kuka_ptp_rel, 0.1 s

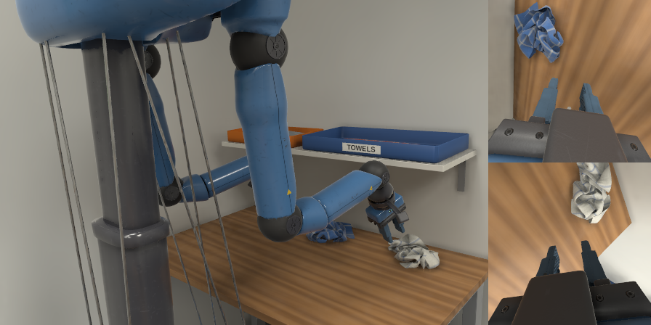R joints 10 0 104 5 -74 -79, 541 -279 155, 51 -1 -86, 80 -36 48, 36. L joints -20 1 103 -10 -76 -65, 528 90 156, 50 0 -87, -87 -9 -49, 36. Torso joints 764. Camera -565 -806 623, 69 69 -20, 70 -71 -5

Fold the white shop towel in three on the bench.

R: PTP_REL {A1 -0.98, A2 0.03, A3 -0.92, A4 -1.71, A5 1.70, A6 4.24}
R: GRIP(33.4)
